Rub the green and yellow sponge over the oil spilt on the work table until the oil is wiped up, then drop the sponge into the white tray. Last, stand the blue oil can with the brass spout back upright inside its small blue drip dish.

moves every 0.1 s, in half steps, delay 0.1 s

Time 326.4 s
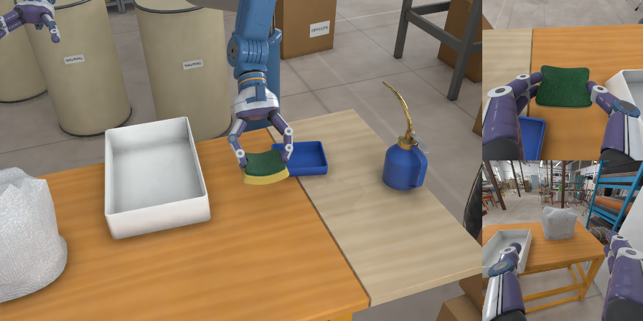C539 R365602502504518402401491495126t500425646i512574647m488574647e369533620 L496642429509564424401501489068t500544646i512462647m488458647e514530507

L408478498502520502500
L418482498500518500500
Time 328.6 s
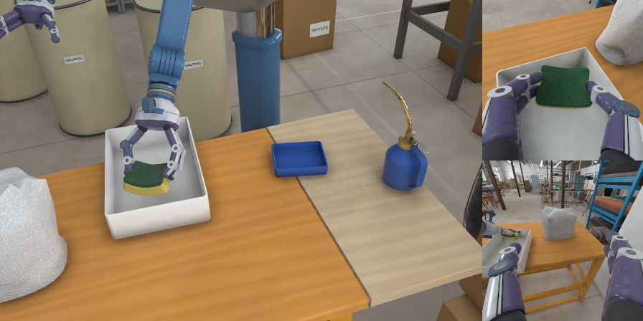C539 R365603502504518402401491495126t500425646i512574647m488574647e369533620 L442649427485562423402500519068t500544646i512462647m488458647e480547517

L506550506
L508534506
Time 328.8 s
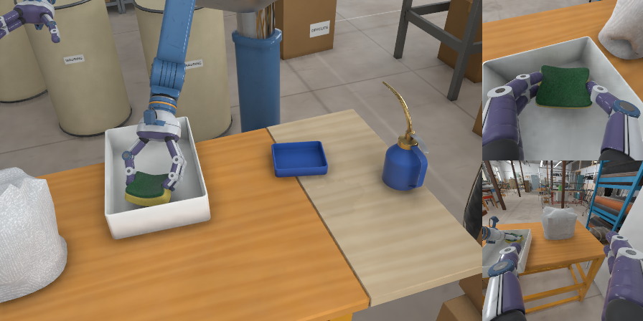C539 R365602502504518402401491495126t500425646i512574647m488574647e369533620 L442655426485562423402500519068t500544646i512462647m488458647e479551515

L508526508
L506512506
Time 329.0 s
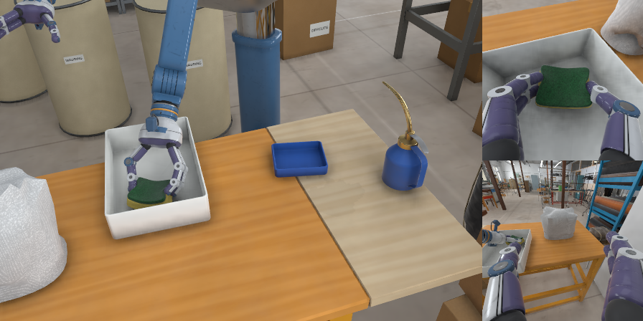C539 R365602502504518402401491495126t500425646i512574647m488574647e369533620 L443658427485562423402500520068t500544646i512462647m488458647e479554514

L506502506
hold
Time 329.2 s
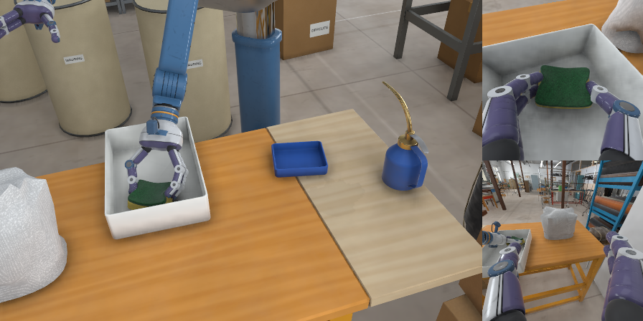C539 R365602502504518402401491495126t500425646i512574647m488574647e369533620 L443659427485562423402500520068t500544646i512462647m488458647e479554514

hold
hold
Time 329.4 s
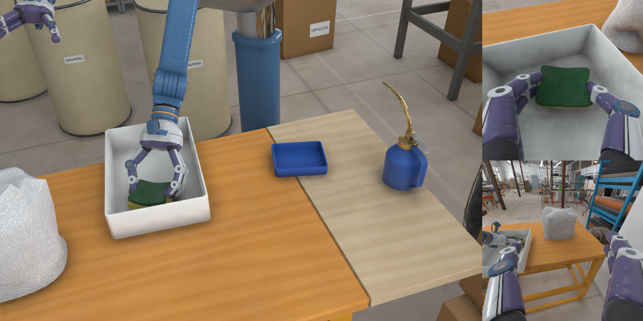C539 R365602502504518402401491495126t500425646i512574647m488574647e369533620 L443659427485562423402500520068t500544646i512462647m488458647e479554514

hold
L504498506
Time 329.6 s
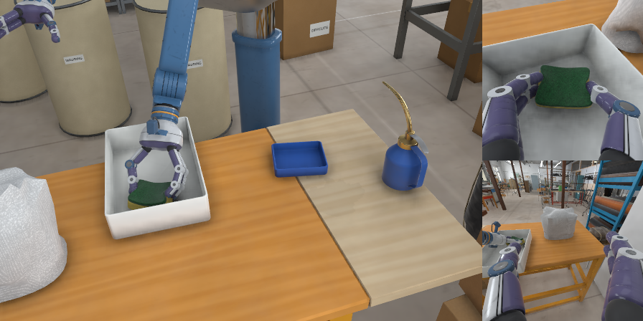C539 R365602502504518402401491495126t500425646i512574647m488574647e369533620 L443659427485562423402500520068t500544646i512462647m488458647e479554514

L504496506
hold
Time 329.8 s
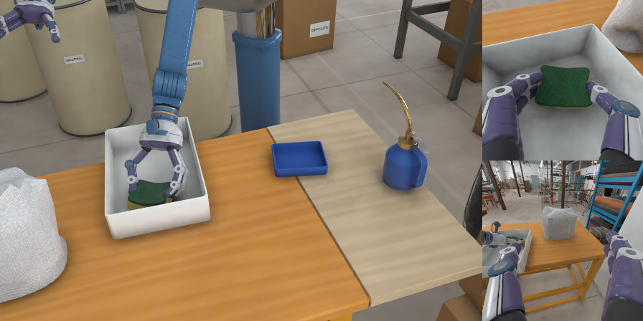C539 R365602502504518402401491495126t500425646i512574647m488574647e369533620 L442658427485562423402500520068t500544646i512462647m488458647e479554514

hold
hold
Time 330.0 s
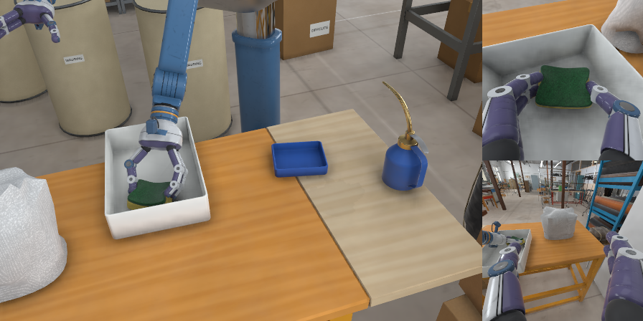C539 R365602502504518402401491495126t500425646i512574647m488574647e369533620 L442658427485562423402500520068t500544646i512462647m488458647e479554514

Lt500498500i500501500m500503500
Lt500504500i500493500m500496500
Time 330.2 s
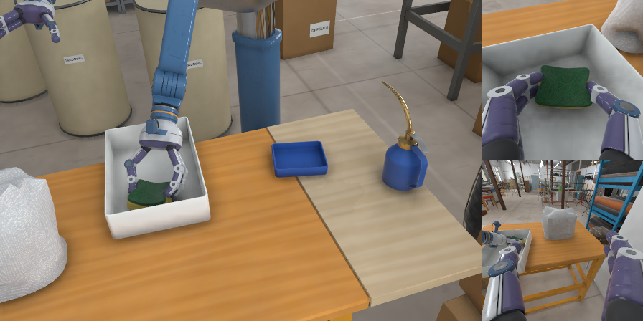C539 R365602502504518402401491495126t500425646i512574647m488574647e369533620 L442658427485562423402500520068t500544646i512462647m488458647e479554514

Lt500511500i500484500m500488500
Lt500512500i500483500m500487500
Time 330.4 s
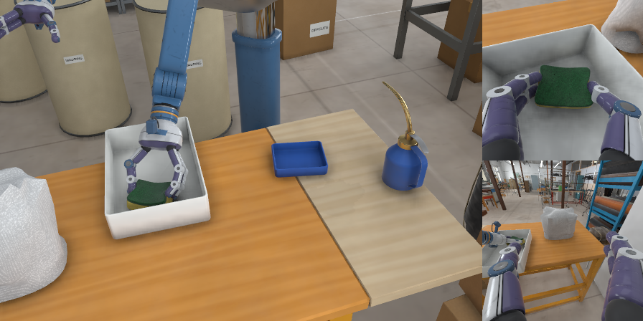C539 R365602502504518402401491495126t500425646i512574647m488574647e369533620 L442658427485562423402500520080t500550646i512455647m488452647e479554514

Lt500509500i500486499m500489499
Lt500506499i500493499
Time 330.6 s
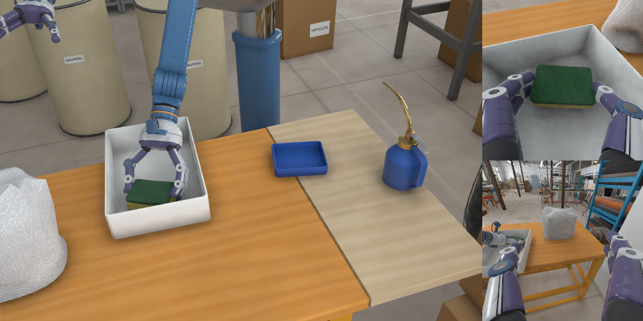C539 R365602502504518402401491495126t500425646i512574647m488574647e369533620 L442658427485562423402500520098t500558646i512444647m488443647e479554514

Lt500501500i500498500m500498500
hold
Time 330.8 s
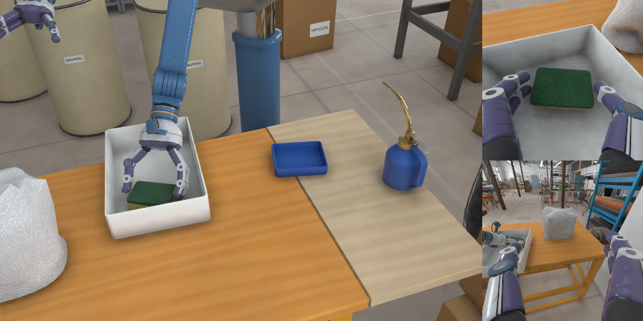C539 R365602502504518402401491495126t500425646i512574647m488574647e369533620 L442658427485562423402500520100t500559645i512442647m488442647e479554514

Li500501500m500501500
hold
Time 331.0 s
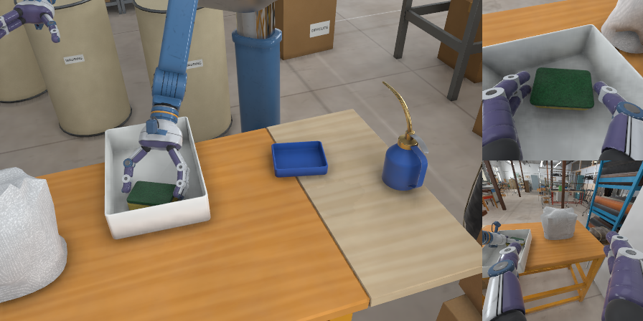C539 R365602502504518402401491495126t500425646i512574647m488574647e369533620 L442658427485562423402500520099t500558646i512443647m488443647e479554514

hold
hold
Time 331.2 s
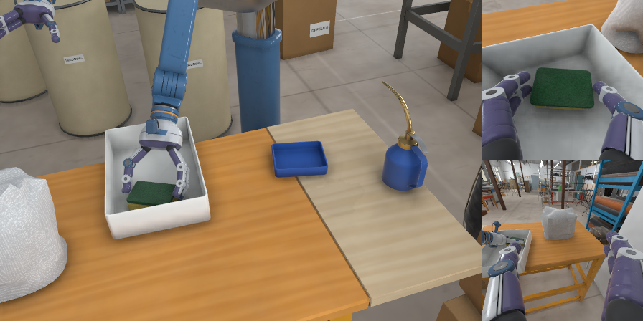C539 R365602502504518402401491495126t500425646i512574647m488574647e369533620 L442658427485562423402500520098t500558646i512444647m488443647e479554514

L506480506t500506500i500493500m500494500
L506460506
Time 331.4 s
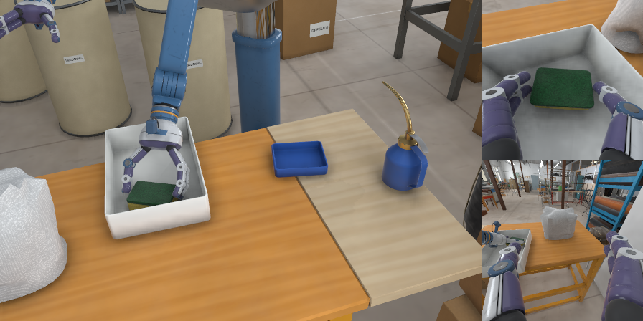C539 R365603502504518402401491495126t500425646i512574647m488574647e369533620 L442657427485562423402500520100t500559646i512442647m488442647e479553514

L512442507i500495500
L520432507
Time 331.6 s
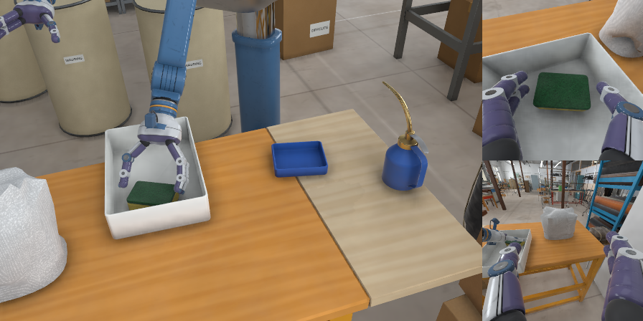C539 R365603502504518402401491495126t500425646i512574647m488574647e369533620 L443651427485562423402500520109t500563646i512438647m488438647e480548516

L536432510500494500500
L552440511500484498500
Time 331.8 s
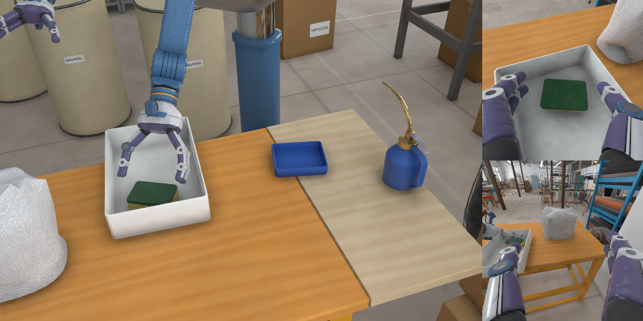C539 R365602502504518402401491495126t500425646i512574647m488574647e369533620 L447642427487562423401500517110t500564646i512438647m488437647e482542519

L566452511500474500500
L576462512502468500500
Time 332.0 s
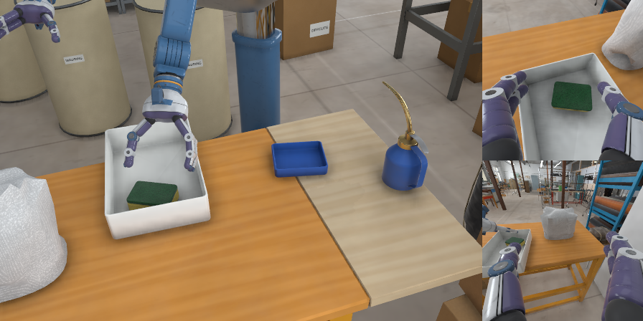C539 R365602502504518402401491495126t500425646i512574647m488574647e369533620 L452638427493562422400500509110t500564646i512438647m488437647e483537521

L586468512502466500500
L595468513500464500500
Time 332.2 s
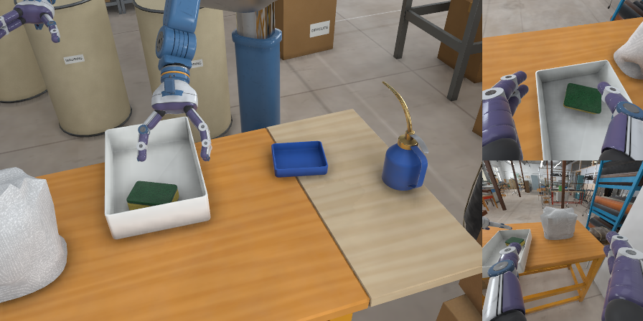C539 R365602502504518402401491495126t500425646i512574647m488574647e369533620 L461635428502563422400499497110t500564646i512438647m488437647e486533522

L601470513500462498500
L603474513502462498500
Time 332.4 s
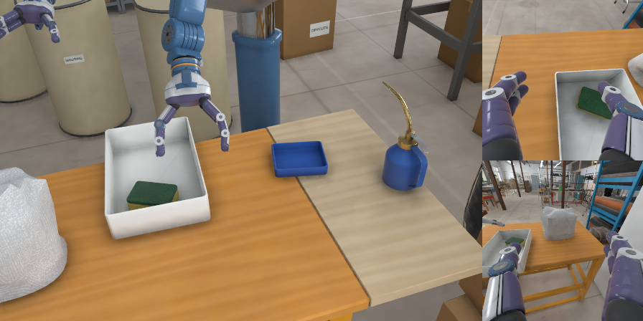C539 R365602502504518402401491495126t500425646i512574647m488574647e369533620 L475630429515563424402500480110t500564646i512438647m488437647e489529523

L601480513502462500500
L601488513500462500500
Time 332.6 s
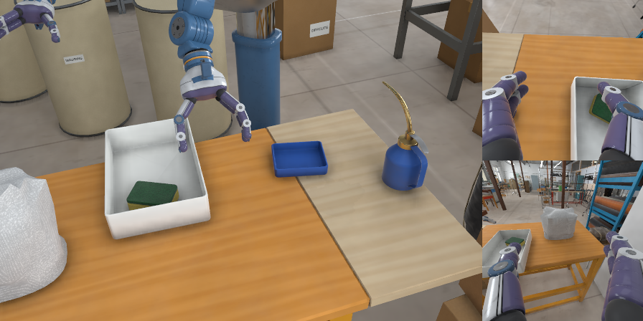C539 R365602502504518402401491495126t500425646i512574647m488574647e369533620 L485628430525564427406499467110t500564646i512438647m488437647e494526522

L599498513500464498500
L595504515500464496500
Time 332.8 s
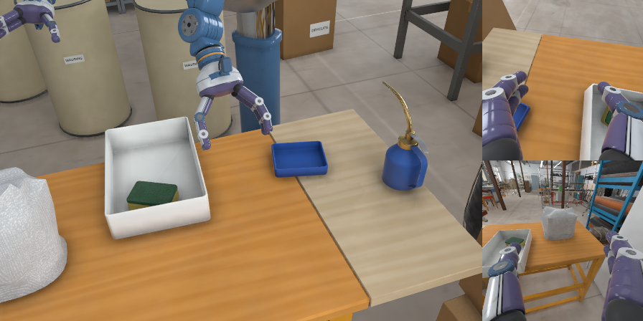C539 R365602502504518402401491495126t500425646i512574647m488574647e369533620 L493628431532564430409499458110t500564646i512438647m488437647e500525519

L591510514498462496500
L587516514498462496500
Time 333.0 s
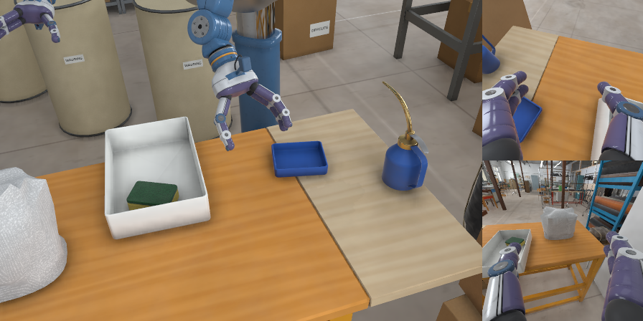C539 R365602502504518402401491495126t500425646i512574647m488574647e369533620 L503629432541564435416500446110t500564646i512438647m488437647e504525516

L587524516498462496500
L587530518498462496500
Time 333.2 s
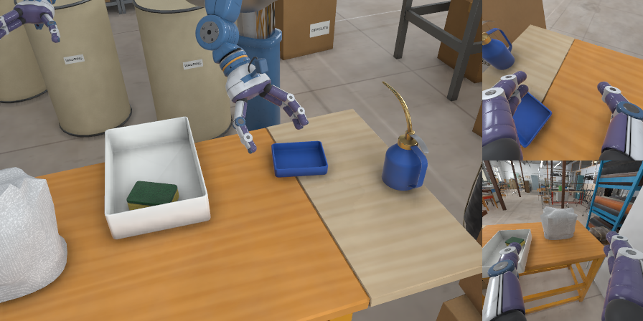C539 R365602502504518402401491495126t500425646i512574647m488574647e369533620 L512632434551563441424501435110t500564646i512438647m488437647e508527512

L589534518496462496500
L591538518496462496500
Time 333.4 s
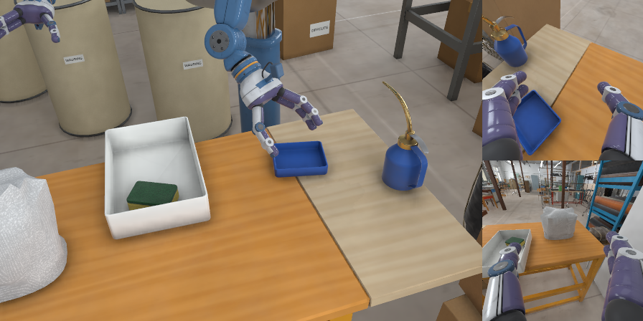C539 R365602502504518402401491495126t500425646i512574647m488574647e369533620 L524637436561562450436500423110t500564646i512438647m488437647e513530508

L591540518498462496500
L589538516498464496500
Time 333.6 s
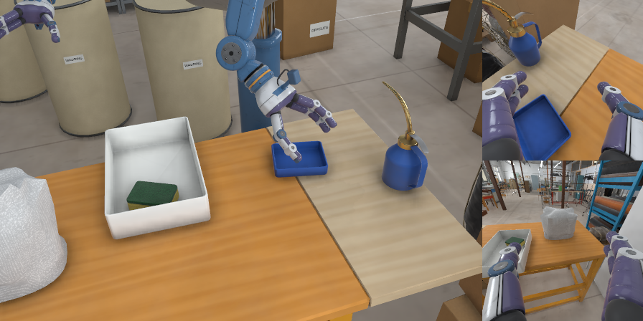C539 R365602502504518402401491495126t500425646i512574647m488574647e369533620 L531640437566561456444501417110t500564646i512438647m488437647e518534503

L587536518498466496500
L581534518498468496500
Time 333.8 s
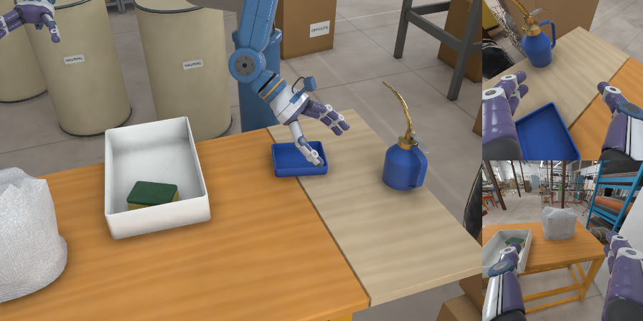C539 R365602502504518402401491495126t500425646i512574647m488574647e369533620 L540644439571560465455501411110t500564646i512438647m488437647e523538499

L573530516498470498500
L561522513498476498500
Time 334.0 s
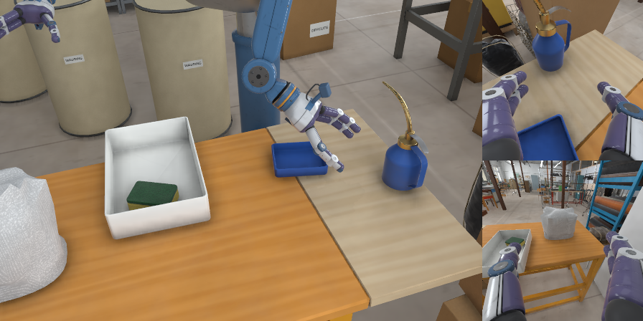C539 R365602502504518402401491495126t500425646i512574647m488574647e369533620 L548648441575560473466501406110t500564646i512438647m488437647e528543497

L548514510498482498500
L534510510498488498500
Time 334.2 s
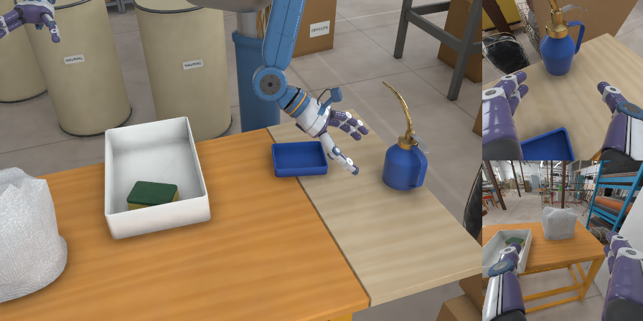C539 R365602502504518402401491495126t500425646i512574647m488574647e369533620 L554651442578560479474500404110t500564646i512438647m488437647e532545495

L520504507500492498500
L512500505
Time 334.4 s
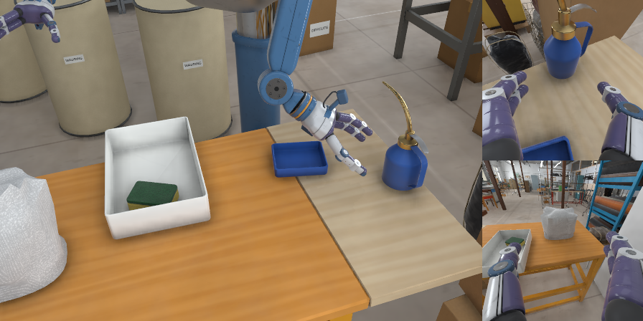C539 R365602502504518402401491495126t500425646i512574647m488574647e369533620 L555651442578559480475500403110t500564646i512438647m488437647e533546495

hold
hold
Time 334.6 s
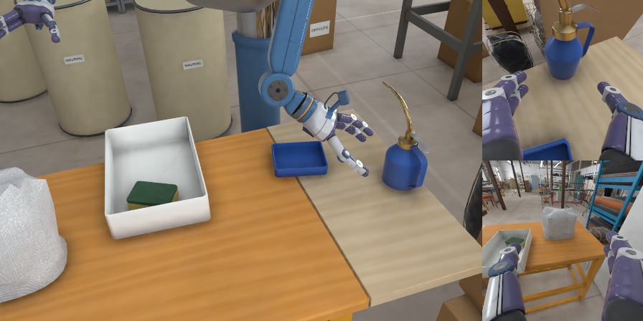C539 R365602502504518402401491495126t500425646i512574647m488574647e369533620 L555651442578559481476500403110t500564646i512438647m488437647e533547494

hold
hold
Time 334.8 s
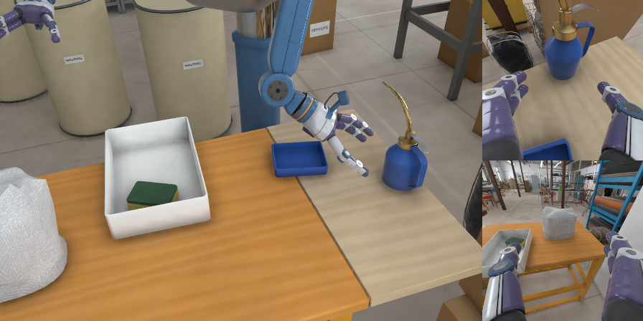C539 R365602502504518402401491495126t500425646i512574647m488574647e369533620 L555651442578559481476500403110t500564646i512438647m488437647e533547494

L506496506
hold
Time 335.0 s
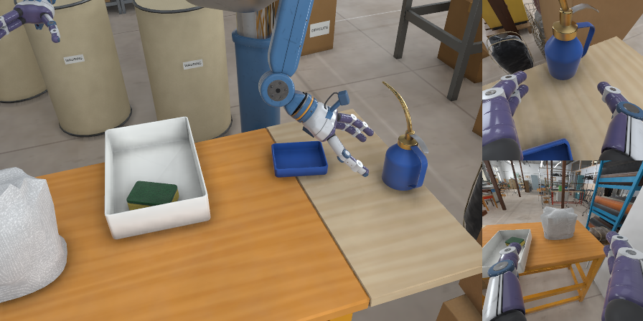C539 R365602502504518402401491495126t500425646i512574647m488574647e369533620 L555651442578559481476500403110t500564646i512438647m488437647e533547494

L508496506
hold
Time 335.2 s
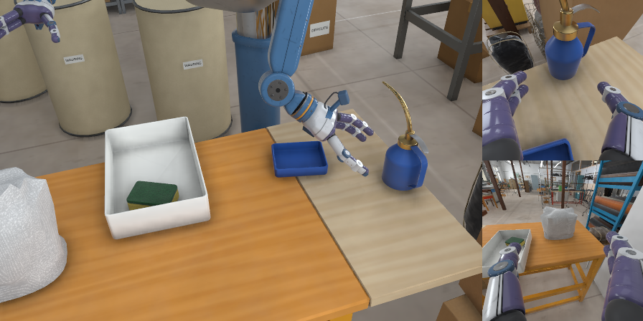C539 R365602502504518402401491495126t500425646i512574647m488574647e369533620 L555651442578559481476500403110t500564646i512438647m488437647e533547494

hold
hold
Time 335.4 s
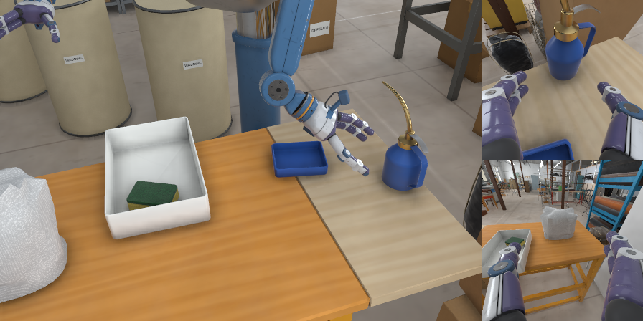C539 R365602502504518402401491495126t500425646i512574647m488574647e369533620 L555651442578559481476500403110t500564646i512438647m488437647e533547495

L520500501
L538504496
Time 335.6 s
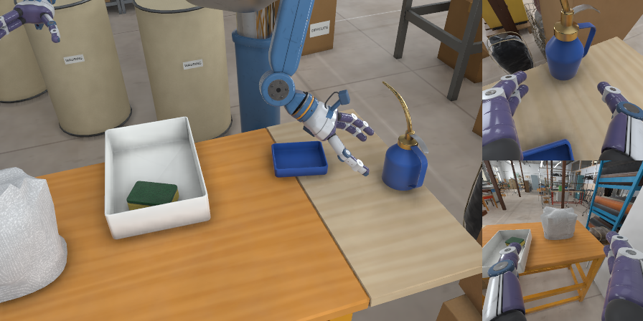C539 R365603502504518402401491495126t500425646i512574647m488574647e369533620 L557652442578559481476500403110t500564646i512438647m488437647e534547494

L558506493
L567508491t500495500i500504500m500505500
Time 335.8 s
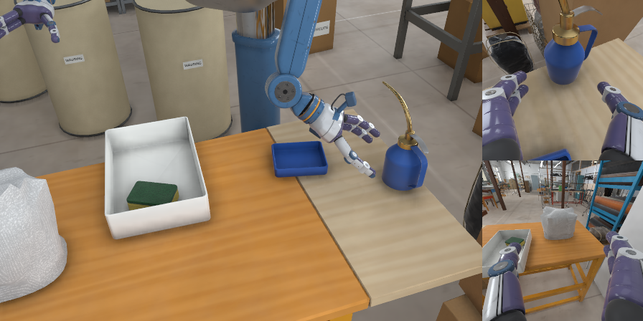C539 R365603502504518402401491495126t500425646i512574647m488574647e369533620 L562653441578559481476501403110t500564646i512438647m488437647e539548494

L569508491
L560506493t500495500i500504500
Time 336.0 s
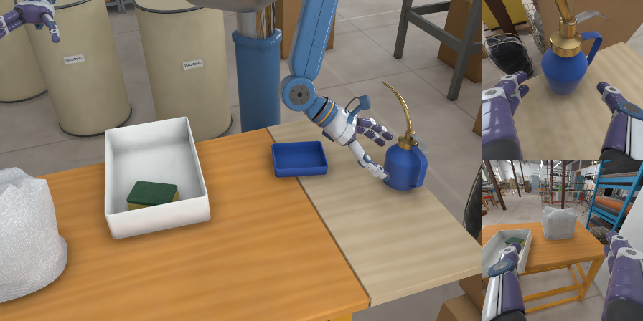C539 R365602502504518402401491495126t500425646i512574647m488574647e369533620 L569654439578559481476501403104t500561646i512440647m488441647e546551494

L546504498i500504500m500503500
L534502500t500498500
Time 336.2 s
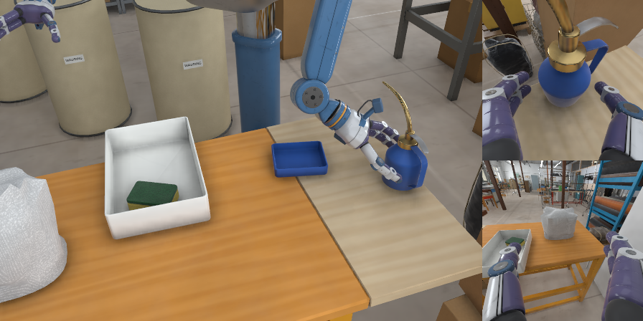C539 R365602502504518402401491495126t500425646i512574647m488574647e369533620 L573655438578559481476501403100t500559646i512442647m488442647e550552494

L520498503t500501500i500500499m500501500
Lt500493501i500507501m500508501
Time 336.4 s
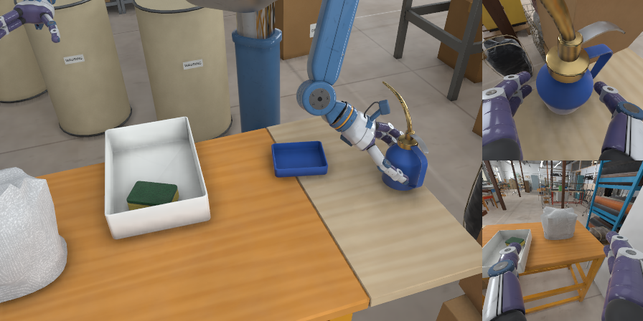C539 R365602502504518402401491495126t500425646i512574647m488574647e369533620 L575655437578559481476500403098t500558646i512443647m488443647e552553494

Lt500499500i500501500m500501500
Lt500491501i500507501m500507501
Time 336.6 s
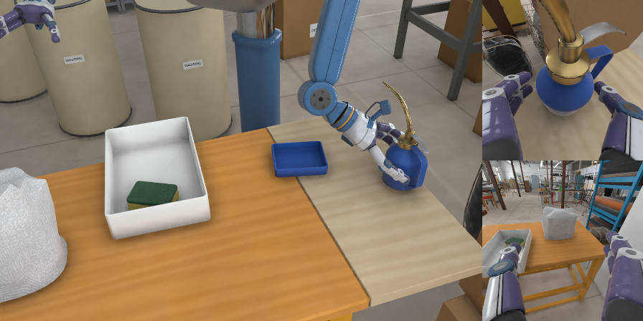C539 R365602502504518402401491495126t500425646i512574647m488574647e369533620 L575655437578559481476500403092t500555646i512446647m488447647e552553494

Lt500499499i500503499m500503499
Lt500498499i500504499
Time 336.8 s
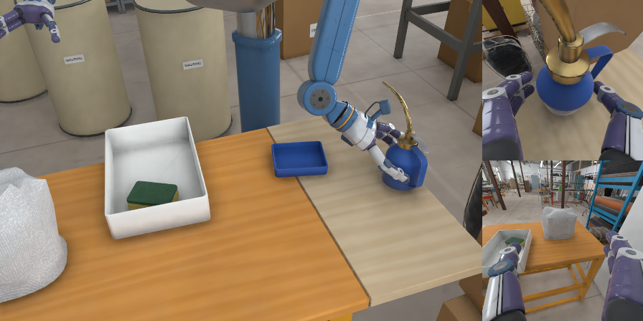C539 R365602502504518402401491495126t500425646i512574647m488574647e369533620 L575655437578559480476500403087t500552646i512449647m488449647e552553494

Lt500499499i500504499m500503499
Lt500497500i500505500m500505500
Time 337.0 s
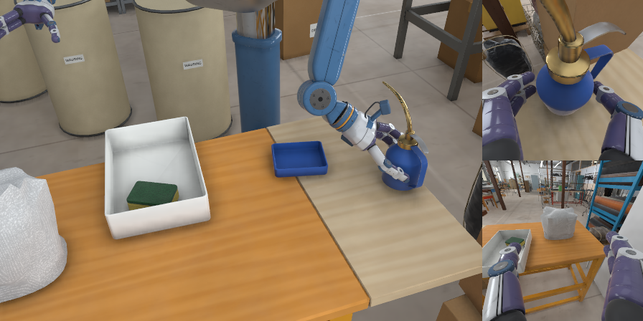C539 R365602502504518402401491495126t500425646i512574647m488574647e369533620 L575655437578559480476500403085t500552645i512451646m488450646e551553494

Lt500497500i500506500m500506500
Lt500496500i500506500m500506500
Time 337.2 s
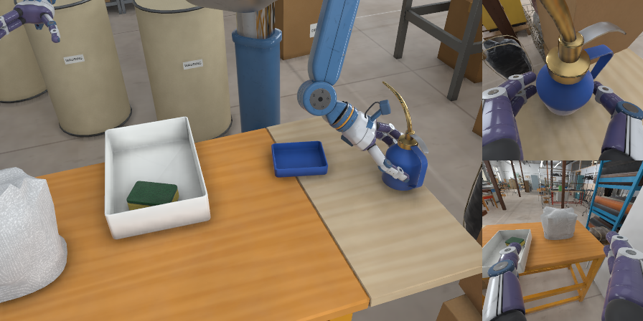C539 R365602502504518402401491495126t500425646i512574647m488574647e369533620 L575655437578559480476500403080t500551646i512454646m488454646e551553494

Lt500496500i500505500m500505500
Li500505500m500505500
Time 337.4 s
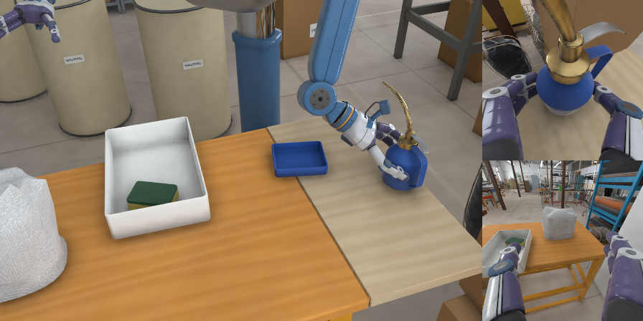C539 R365602502504518402401491495126t500425646i512574647m488574647e369533620 L575655437578559480476500403075t500549645i512457646m488457646e551553494

Lt500501500i500505500m500505500
L508496506t500502500i500505500m500501500
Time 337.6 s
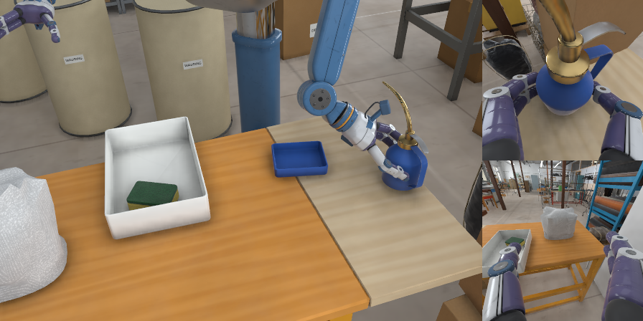C539 R365602502504518402401491495126t500425646i512574647m488574647e369533620 L575655437578559480476500403074t500549645i512459646m488458646e551553494

Lt500486499i500509499m500509499
Lt500470496i500518497m500519497
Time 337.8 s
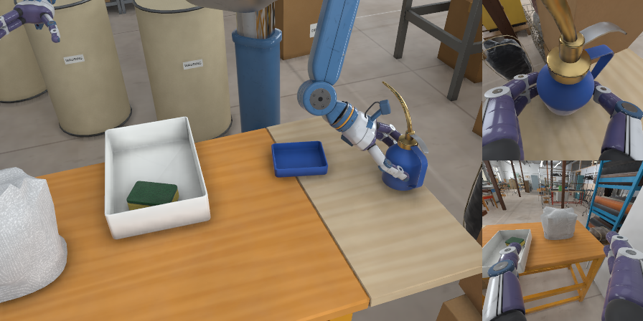C539 R365602502504518402401491495126t500425646i512574647m488574647e369533620 L575655438578559480476500403072t500549645i512460646m488459646e552553494

Lt500460491i500528494m500529494
Lt500462491
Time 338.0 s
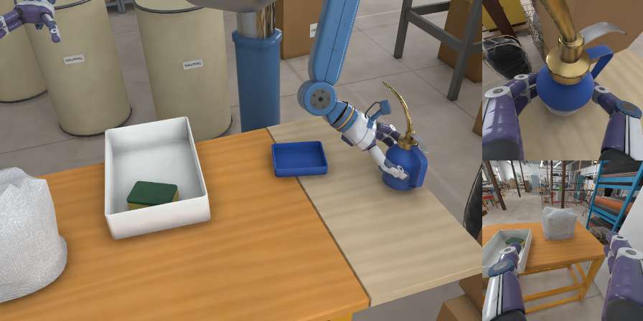C539 R365602502504518402401491495126t500425646i512574647m488574647e369533620 L575655437578559480476500403069t500546645i512460646m488460646e552553494

Lt500461490i500531493m500531493
hold
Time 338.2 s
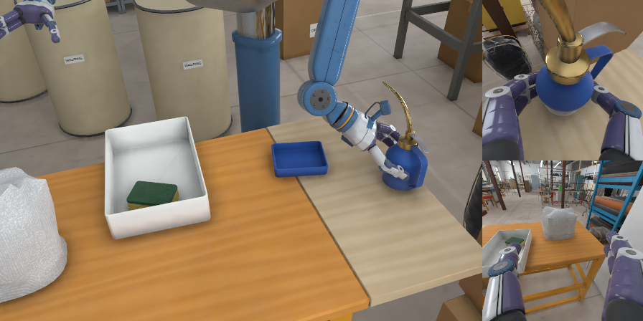C539 R365602502504518402401491495126t500425646i512574647m488574647e369533620 L575655437578559480476500403069t500546645i512461646m488460646e552553494

hold
L502484508
